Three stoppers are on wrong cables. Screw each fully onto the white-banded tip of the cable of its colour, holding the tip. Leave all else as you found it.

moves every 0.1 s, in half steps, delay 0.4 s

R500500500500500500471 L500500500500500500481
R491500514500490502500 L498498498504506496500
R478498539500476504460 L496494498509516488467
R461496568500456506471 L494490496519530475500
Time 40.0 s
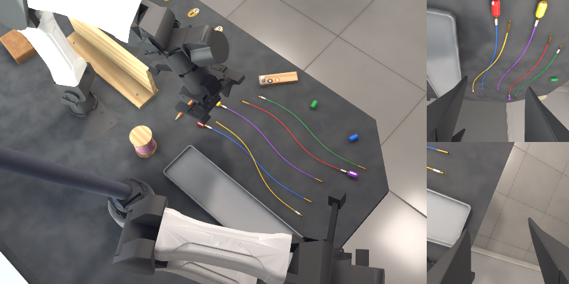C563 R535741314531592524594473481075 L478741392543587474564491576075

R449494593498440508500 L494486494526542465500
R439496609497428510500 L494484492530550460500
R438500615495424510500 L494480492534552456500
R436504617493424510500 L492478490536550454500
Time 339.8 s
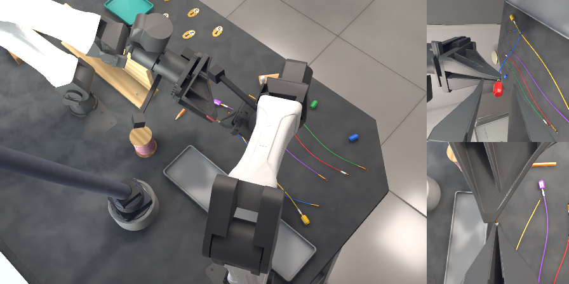C563 R481729380449581530551500586002 L479729380582538456485587547035

L500502504613552442500
L500500504613552442500
L500500504613552442500
L500500502613552440500
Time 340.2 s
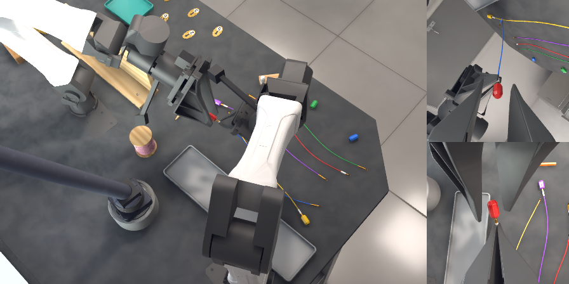C563 R481729380449581530551500586002 L479730380582538456534530589035

L500502502611552440500
L502498502611552440500
L504496502611552440500
L502494502611552440500
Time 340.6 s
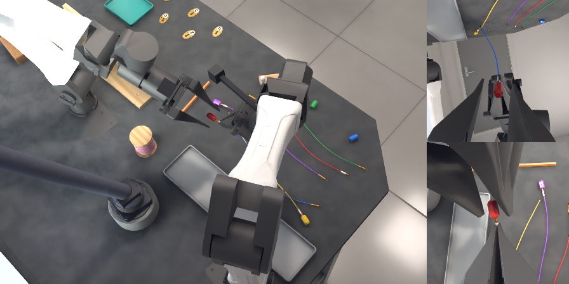C563 R481729380449581530551500586002 L479730381581539457558450564035

L502494502609552440474
L500496500586540454500
L500496498547522474500
L500502500516508491497
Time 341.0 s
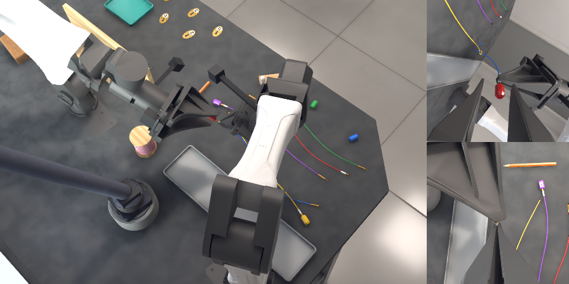C563 R481729380449581530551500586002 L479730381581539457540409492035

hold
hold
hold
L500500500475488513500
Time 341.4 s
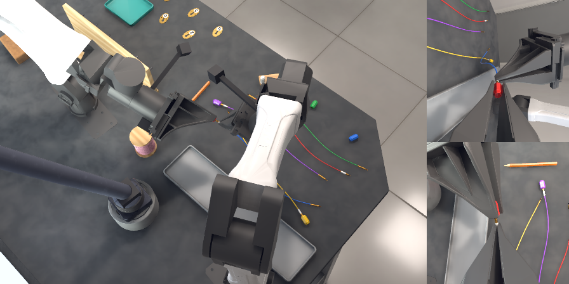C563 R481730380449581530551500586002 L479729381582538457515414452011

L500502500436470533500
L500502500404454551500
L498500500393448557500
L498500500389446560500
L498500498389448560500
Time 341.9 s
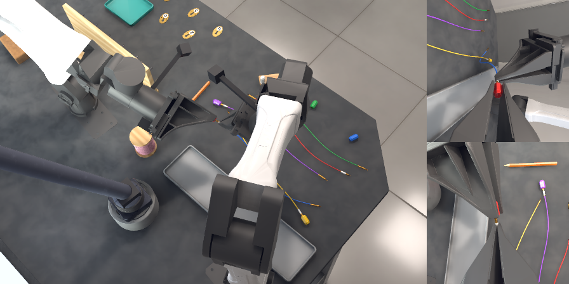C563 R481730380450581530551500586002 L479730381581538456531408477010

L498500498389448558500
L498498498389448558500
L500498498389448558500
L500498498389448560500
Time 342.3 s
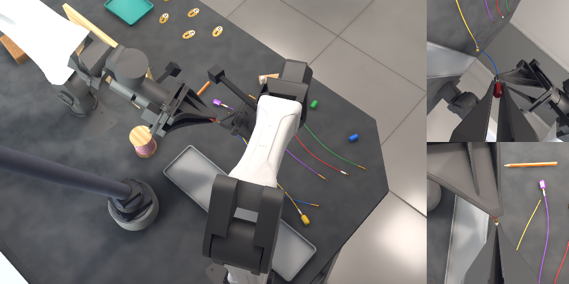C563 R481730380449581530551500586002 L479730381582539457556430544010

L500498500387446560500
L500498500389446560500
L500498500391448558500
L500496502391448558500
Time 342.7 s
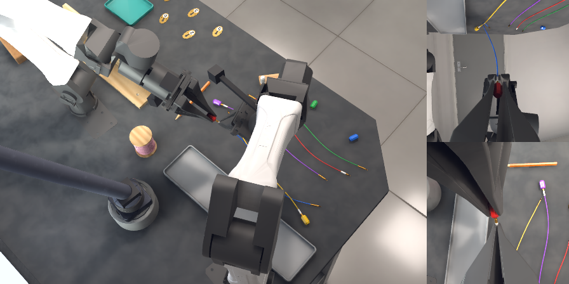C563 R481730380449581530551500586002 L479730380581538456546503589010

L500496502387448558500
L500498500389448558500
L500498500389448558500
L500500500389450558500
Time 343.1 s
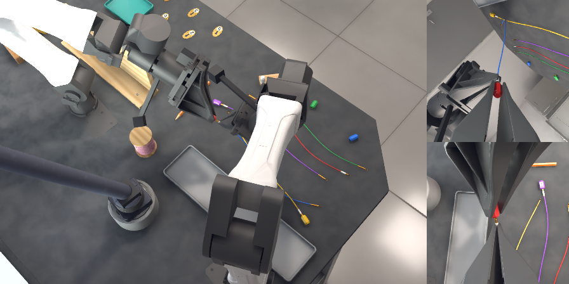C563 R481729380449581530551500586002 L478729380582538457501573568010

L500500500412462544500
L498500500451480524500
hold
hold
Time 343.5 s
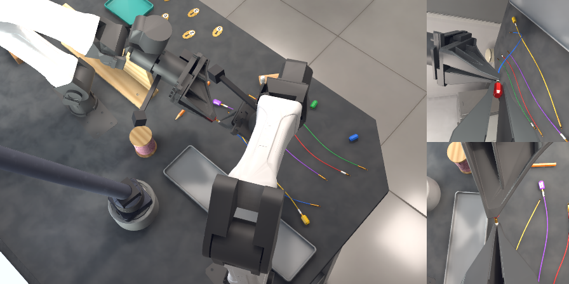C563 R481729380449581530551500586002 L479729381582538458456590497010

L500500500500500500500
hold
hold
hold
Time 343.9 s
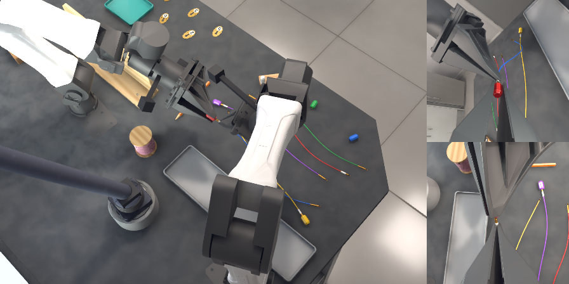C563 R481729381449581530551499586002 L479729381582538457448582474010

hold
L500500500500500500509
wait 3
L500500500518508491516
L500500500557526471500
L500500498590544453500
L500502498607550447500
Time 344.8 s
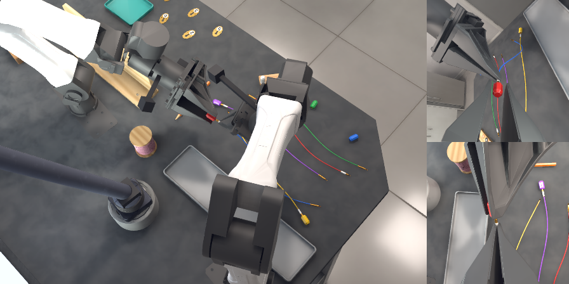C563 R481729380449581530551500586002 L479729381582538457448582474019

L498504498611552444500
L500506502611552442500
L500504502611552442500
L500502502611552442500
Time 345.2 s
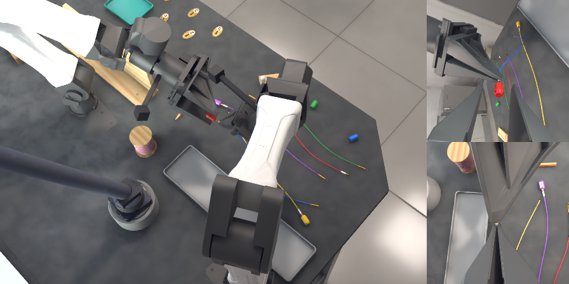C563 R481729380449581530551500586002 L479728380582538457466593517035

L498502502613552442500
L498502502613552442500
L500502502613552442500
L500500502611552442500
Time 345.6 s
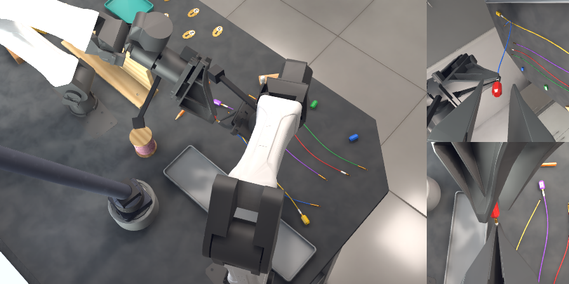C563 R481729380449581530551500586002 L479729380582538457514559579035

L500502502611552442500
L500500502611552440500
L502498502611552440500
L502496502611552440500
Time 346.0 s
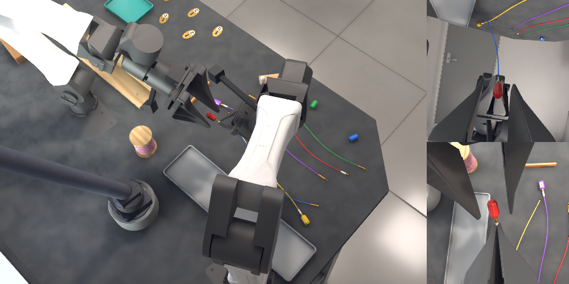C563 R481729380449581530551500586002 L479730381581539457555472579035

L502496502609552440500
L502496502611552440500
L502496502592544449473
L500496500555526469500
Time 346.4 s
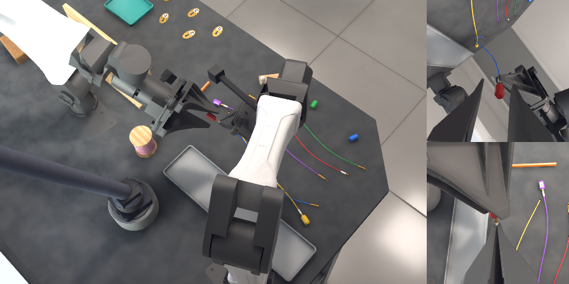C563 R481729380449581530551500586002 L479730381581539457550415516035

hold
hold
L500502502482490509500
L500502502445474529497
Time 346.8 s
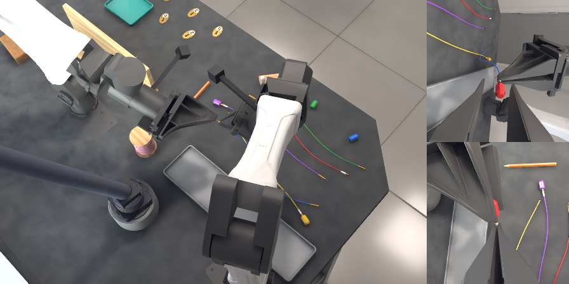C563 R481730380450581530551500586002 L479730381581538457518412456012

L500502504410456549500
L498502502393448557500
L498502502389446560500
L498502500389446560500
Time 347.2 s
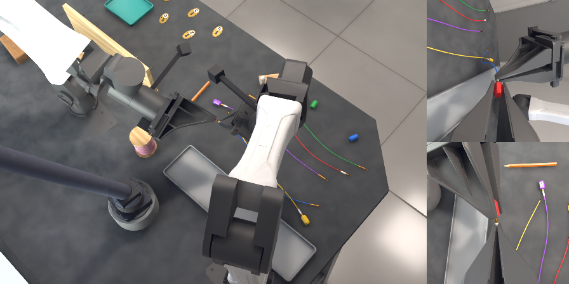C563 R481730380449581530551500586002 L479729381581538456523409465010

L500502500389446562500
L498500500389446560500
L498500500389446560500
L498500502389446560500
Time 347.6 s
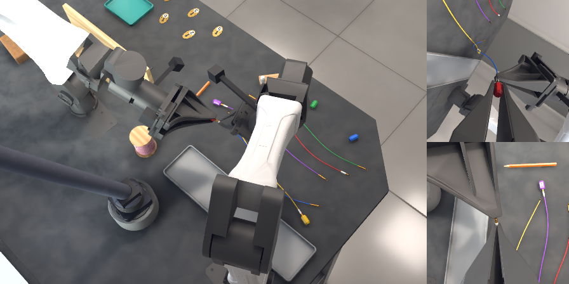C563 R481729380449581530551500586002 L479729381582538456555427540010

L500500502389448560500
L500500502389448560500
L500500500391448560500
L500500500389446560500
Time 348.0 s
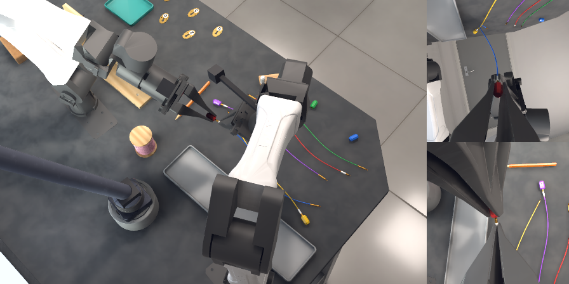C563 R481729380449581530551500586002 L479729381582538457551488586010

L500500502387446560500
L500498502389448558500
L500498500389450558500
L500498500389448558500
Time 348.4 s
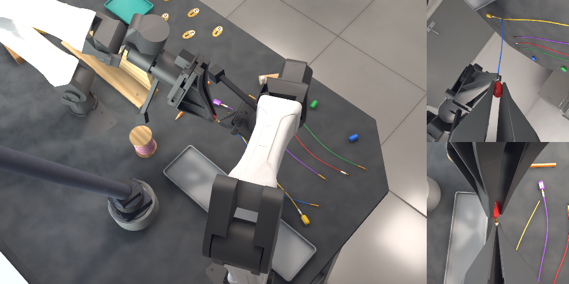C563 R481729381449581530551500586002 L479729380582538457504571571010

L498498500406458549500
L498498500443476529500
hold
hold
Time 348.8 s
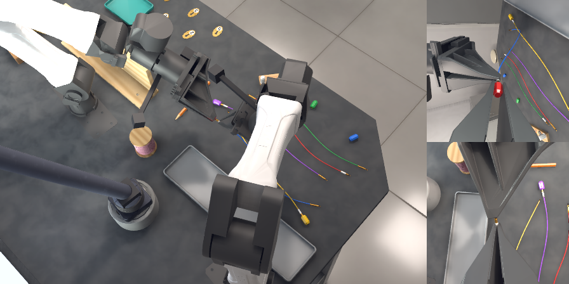C563 R481729380449581530551500586002 L479729381582539458458591501010

L500500500500500500500
hold
hold
hold
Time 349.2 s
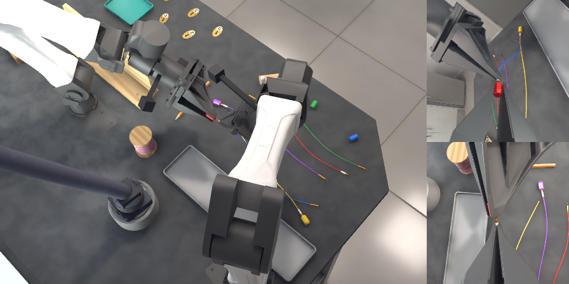C563 R481729381449581530551499586002 L479729381582539457448581474010

L500500500500500500509
hold
L500500500502502498517
L500500498529514485500
L498500496566532465500
L498500496598546449500
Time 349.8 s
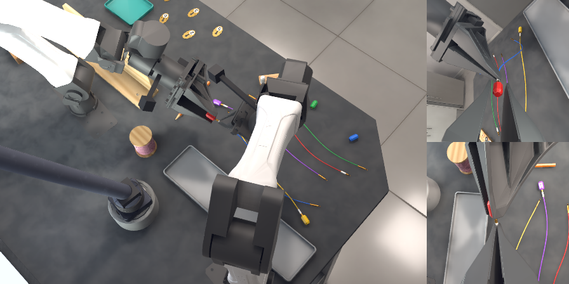C563 R481729381449581530551500586002 L479729381582539457448581474019

L498504498609552444500
L500504502611552442500
L500504502611552442500
L500504502613552442500
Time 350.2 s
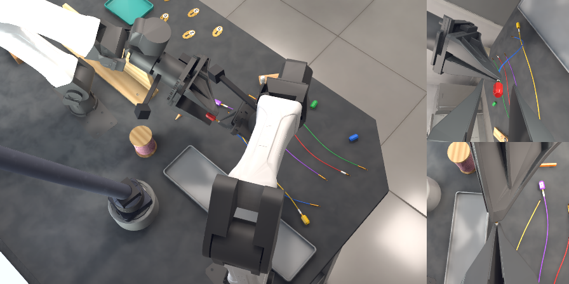C563 R481729380449581530551500586002 L479729380582538457469592523036

L500502502613552444500
L500502502611552444500
L500502502611552442500
L500502502611552442500
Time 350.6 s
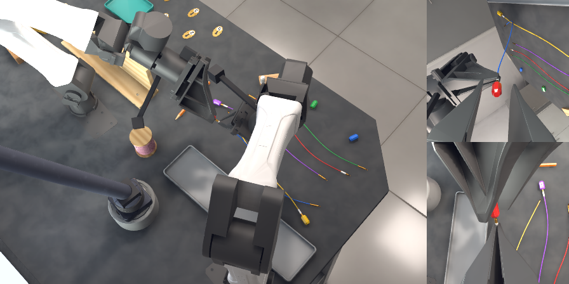C563 R481729380449581530551500586002 L479729380582538457512562577036

L500502502611552442500
L500500502611552442500
L500498504611554440500
L500496504611552440500
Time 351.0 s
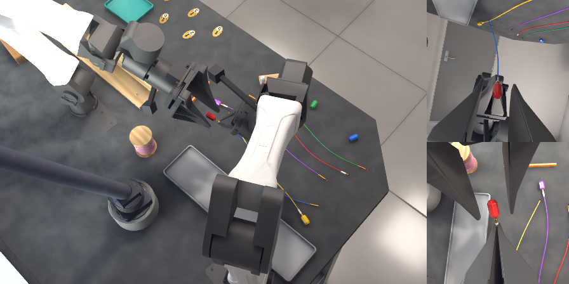C563 R481729380449581530551500586002 L479730381582539457551486585036

L502496502611554440500
L502494500611552440500
L502494500609552440473
L502496502582538456500
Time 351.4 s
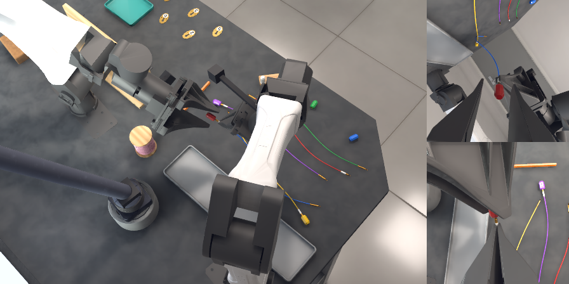C563 R481729380449581530551500586002 L478730381581540457551416519036

L500496498541520476500
L500500500514506493497
hold
hold
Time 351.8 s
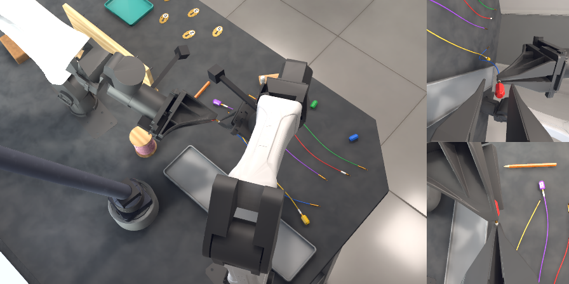C563 R481729380449581530551500586002 L479729381581539457519412457010

L500500502498500500500
L500500502471486515500
L500500502432468535500
L500502502404452551500
L498502500393446557500
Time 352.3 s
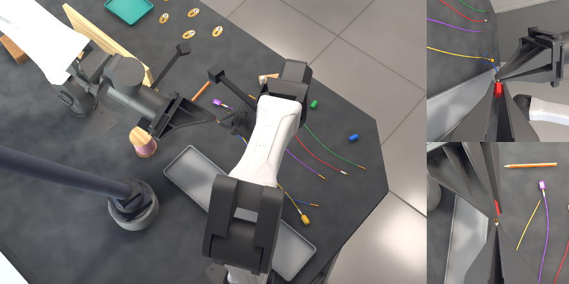C563 R481729380449581530551500586002 L479729381581539457516414452010

L498502500389446558500
L498500500389446558500
L498500500391448560500
L498500500391448560500
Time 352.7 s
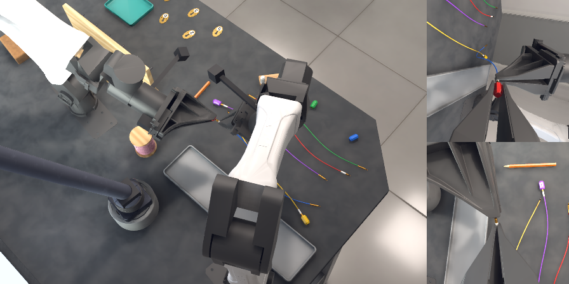C563 R481729380449581530551500586002 L479729381581539457546412508010

L500500500389446560500
L500500500391446560500
L500500500389446560500
L500498500389446560500
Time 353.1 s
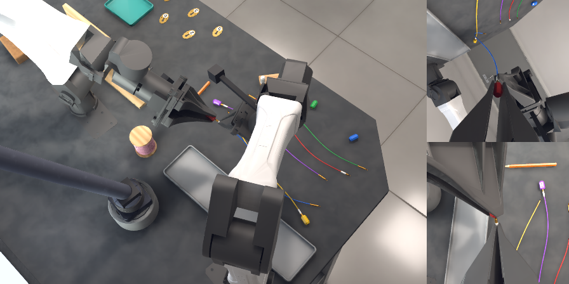C563 R481729380449581530551500586002 L479729381581539456558456569010

L500498502391446558500
L500498502389446558500
L500498502391448558500
L502498502389448558500
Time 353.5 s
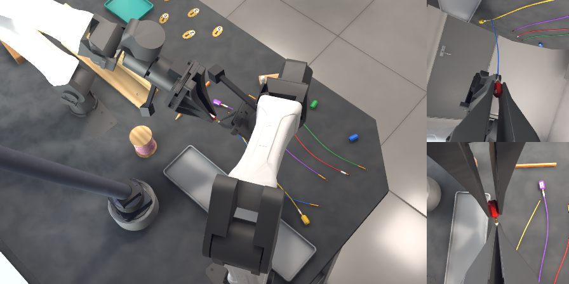C563 R481729380449581530551500586002 L478729380581539457525544586010

L500498500389448558500
L500498500391448556500
L500498502418462542500
L500500502455480522500
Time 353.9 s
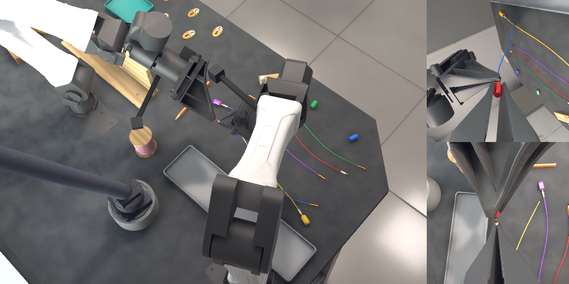C563 R481729381449581530551500586002 L479729381582539457480588543010

hold
hold
L498500500500500500509
hold
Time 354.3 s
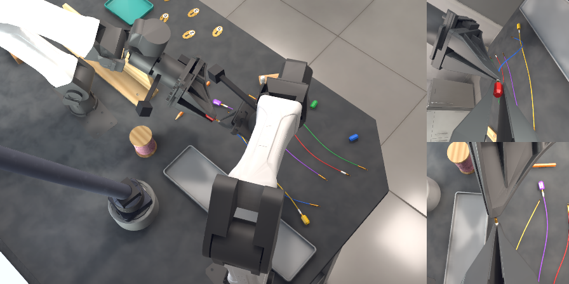C563 R481729381449581530551500586002 L479729381582539457449583477010

L500500500502500500517
L500502500529514487500
L500502500568532465500
L498502498598548449500
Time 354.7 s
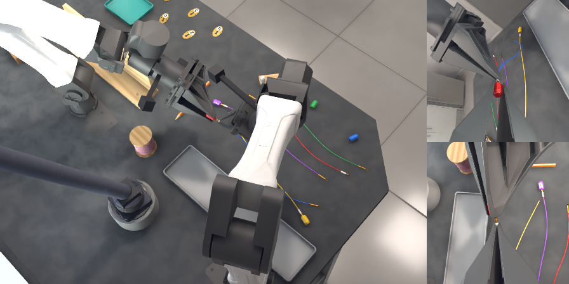C563 R481729381449581530551500586002 L479729381582539457448582474019

L498504498609552444500
L498504500609552444500
L498504500611552444500
L498504502611552444500
